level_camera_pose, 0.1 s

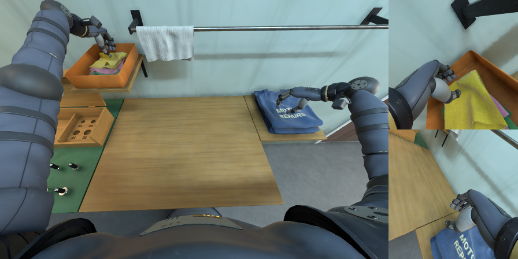R 419 433 433, -18 98 11, -69 -20 70, 36, tips 15 21 125, 21 72 126, 4 72 125, -12 73 122, -28 75 110. L -407 293 677, 2 98 21, -9 21 -97, 30, tips 15 -24 124, 21 -69 125, 4 -69 125, -13 -70 121, -28 -72 110. Base. Head -3 54. Camera 1455, 0 81 58, 100 0 0
R605608358482598511431480570036t500500500i500500500m500500500r500500500l500500500 L398573419502598521491521403030t500500500i500500500m500500500r500500500l500500500 B500500500 E500500

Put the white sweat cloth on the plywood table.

L398573419502598522491522403030t500501500i500499500
